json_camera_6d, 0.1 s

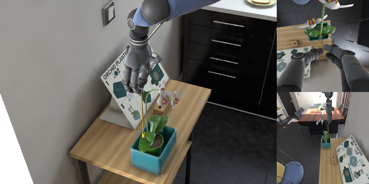R 2 -19 1319, 0 79 61, -60 49 -64, 2, tips 0 -10 175, 15 9 175, -15 20 178. Base. Camera 1206, -4 -77 -64
{"arm": {"position": [0.002, -0.019, 1.319], "rotation": [0.801, 0.364, -0.475, -0.599, 0.488, -0.635], "gripper": 0.002, "thumb": [0.000, -0.010, 0.175], "index": [0.015, 0.009, 0.175], "middle": [-0.015, 0.020, 0.178]}, "base": [0.000, 0.000, 0.000]}

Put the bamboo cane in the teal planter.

{"arm": {"position": [0.004, -0.016, 1.320], "rotation": [0.801, 0.364, -0.475, -0.599, 0.488, -0.635], "gripper": 0.001, "thumb": [0.000, -0.005, 0.174], "index": [0.015, 0.004, 0.173], "middle": [-0.015, 0.020, 0.178]}, "base": [0.000, 0.000, 0.000]}
